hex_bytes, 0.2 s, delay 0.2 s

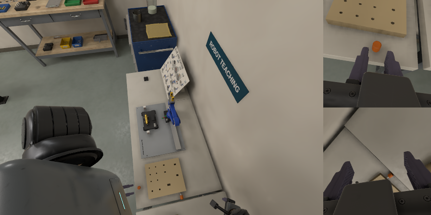R 309 810 -148, 8 100 -3, -36 0 -93, 94. L -193 968 -63, 79 59 15, 19 0 -98, 32. Base. Head 61 61. Camera 1781, 0 88 48, 100 0 0

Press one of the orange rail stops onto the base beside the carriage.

800800800800800800000806801909800800800A9B800800800800800
